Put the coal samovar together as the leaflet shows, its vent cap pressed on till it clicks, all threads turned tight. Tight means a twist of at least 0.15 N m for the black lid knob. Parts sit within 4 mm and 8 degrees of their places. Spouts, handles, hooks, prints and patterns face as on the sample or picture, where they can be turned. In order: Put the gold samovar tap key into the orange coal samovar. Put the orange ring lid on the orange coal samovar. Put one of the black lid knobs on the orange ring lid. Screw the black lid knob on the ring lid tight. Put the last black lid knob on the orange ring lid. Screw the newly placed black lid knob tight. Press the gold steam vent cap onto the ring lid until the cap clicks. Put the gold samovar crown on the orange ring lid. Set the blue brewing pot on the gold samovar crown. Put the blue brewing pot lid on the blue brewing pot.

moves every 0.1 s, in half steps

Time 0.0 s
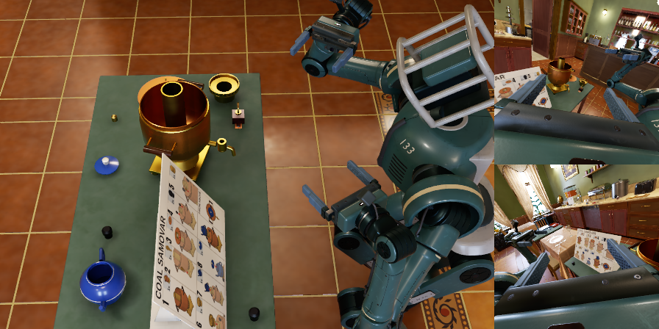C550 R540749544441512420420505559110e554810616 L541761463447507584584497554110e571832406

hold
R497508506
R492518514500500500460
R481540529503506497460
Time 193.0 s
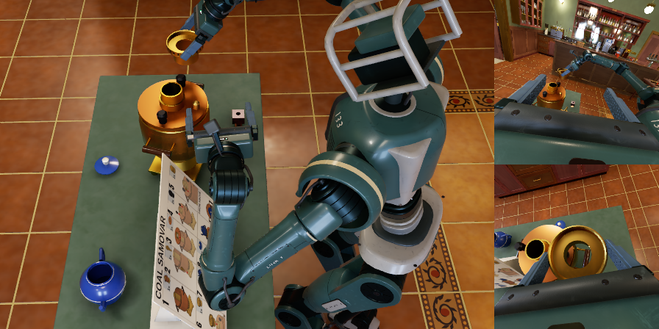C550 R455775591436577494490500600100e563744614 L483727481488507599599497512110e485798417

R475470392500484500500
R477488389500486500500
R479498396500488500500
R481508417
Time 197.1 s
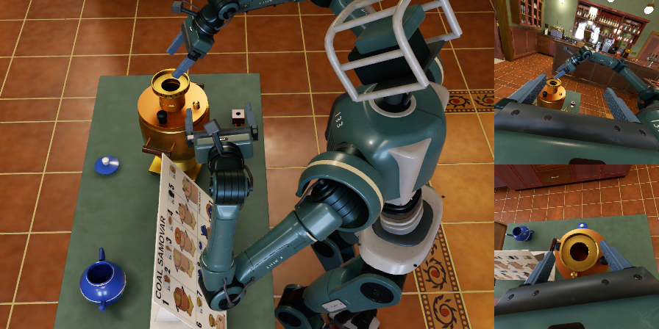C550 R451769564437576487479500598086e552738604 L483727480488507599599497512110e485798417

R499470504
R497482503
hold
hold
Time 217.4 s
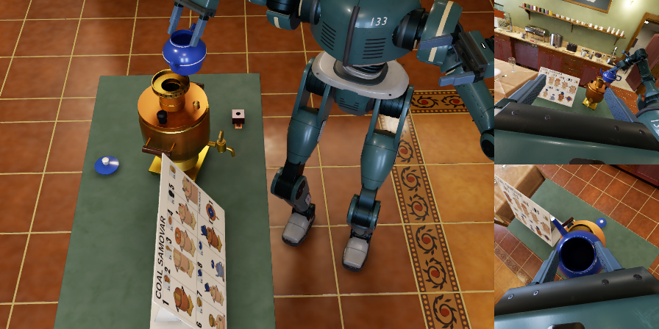C550 R457756572464582456423500564067e453754652 L600727514402507482482497598110e664798520

R493516499
hold
hold
hold
hold
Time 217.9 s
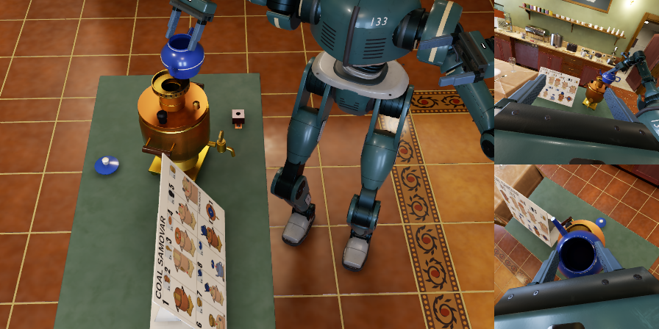C550 R456758572464582456423500564067e453755654 L600727514402507482482497598110e664798520

R500498500
hold
R500498500
hold
R499498499
R494498492
R487498482
R479498472
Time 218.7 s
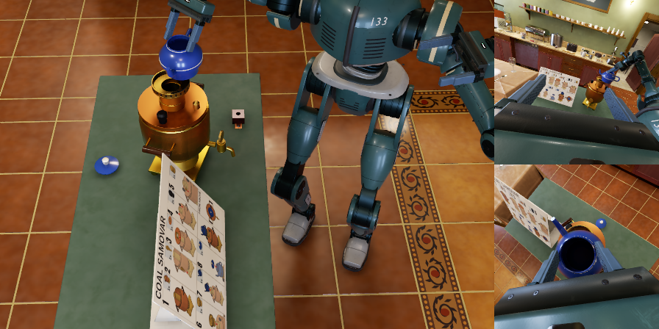C550 R455758570464582456423500564067e453755653 L600727514402507482482497598110e664798520

R473500467
R470500467
R472502469
R482510478
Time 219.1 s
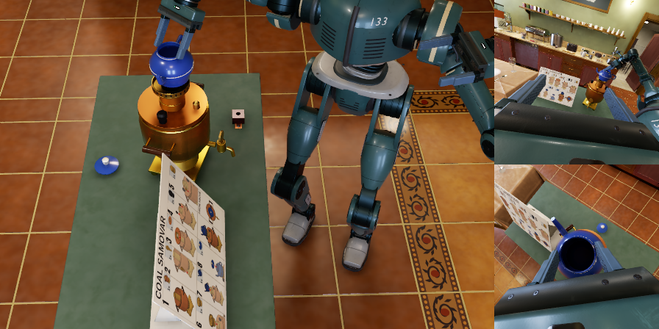C550 R448759563464582456423500564067e452753648 L600727514402507482482497598110e664798520

R492518488
R497518497
R500518500
R501516501
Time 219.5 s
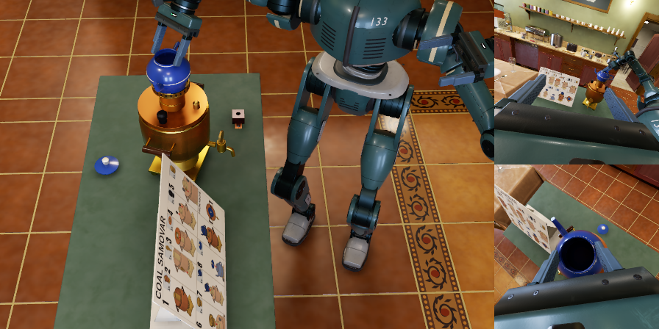C550 R447762561464582456423500564067e452754649 L600727514402507482482497598110e664798520

R501512501
hold
hold
hold
hold
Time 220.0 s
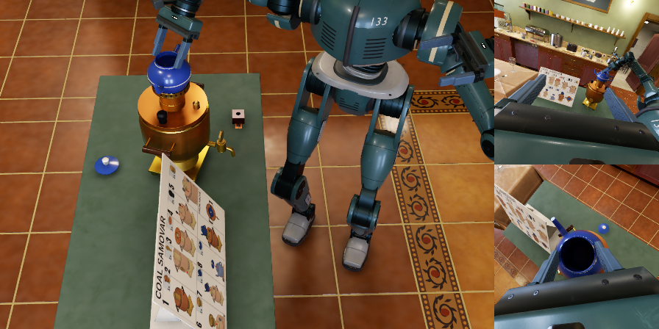C550 R447764562464582456423501564067e452755650 L600727514402507482482497598110e664798520

R500500500501498501515
hold
R500500500500500500500
hold
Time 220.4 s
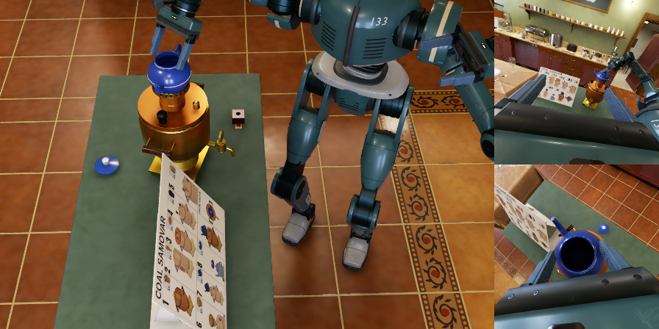C550 R447764562464582456423500563082e452755650 L600727514402507482482497598110e664798520

hold
hold
R503486506
R505472510
R493460513
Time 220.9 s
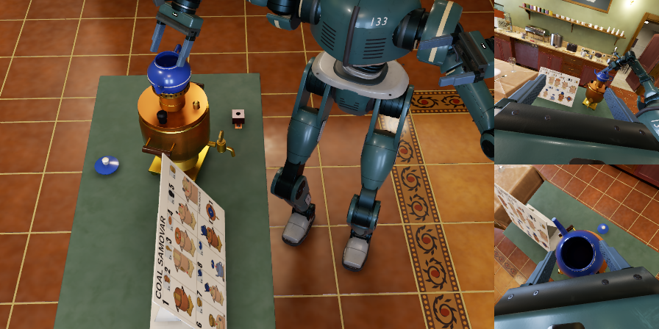C550 R448763562464582456423500564082e452754650 L600727514402507482482497598110e664798520

R474460517500500500460
R441470522500496500460
R413484526500492500461
R396502527500490500500
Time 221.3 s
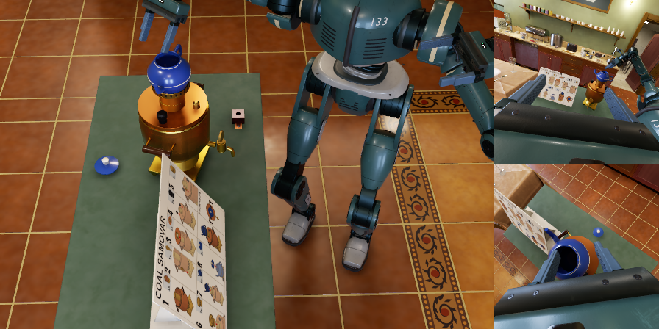C550 R437755567465582455421500561061e453755652 L600727514402507482482497598110e664798520

R396520527500488500500
R403544525500488500500
R416566523501488501500
R431584521500488503500
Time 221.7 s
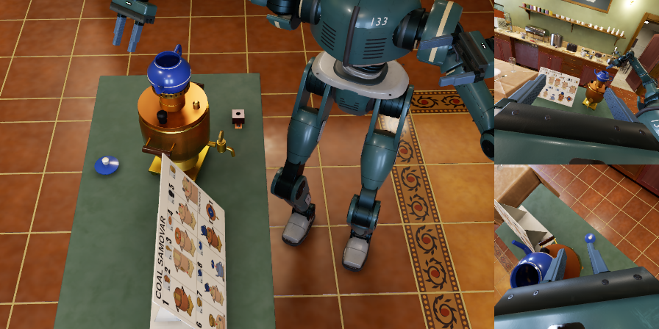C550 R419761572469582452417501555040e455758658 L600727514402507482482497598110e664798520

R445596518499488501500e517524535 Le500502500
R455602510500488500500
R459604503500488500500
R466608496500488500500
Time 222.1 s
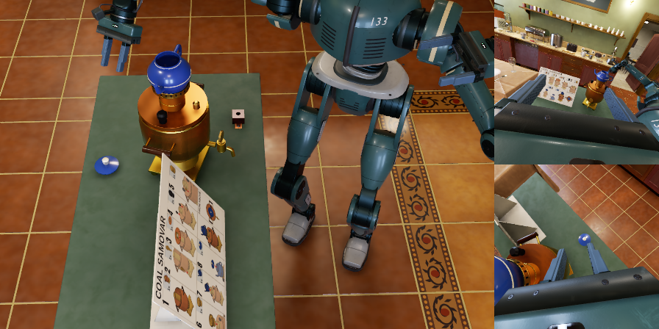C550 R407784575474582450412500547040e458762663 L600727514402507482482497598110e664798520

R470608491499488501500
R473608485499488501500
R475608480500488500500
R478606474500488500500
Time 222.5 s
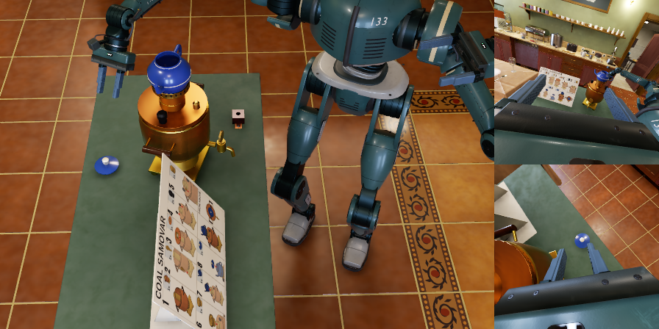C550 R401804572477582447408500540040e457761661 L600727514402507482482497598110e664798520

R479608472500488500500
R480608471500488500500
R480606471500488500500
R483602471500490500500
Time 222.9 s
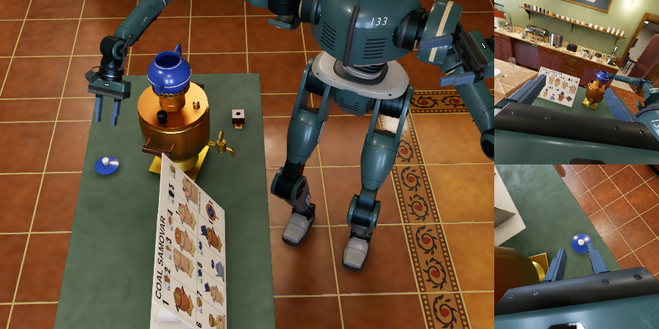C550 R396829566483582446405500530040e452761650 L600727514402507482482497598110e664798520

R485598472500492500500e483514427
R488578475499494501500e489518435
R489556479e494518451
R497536489
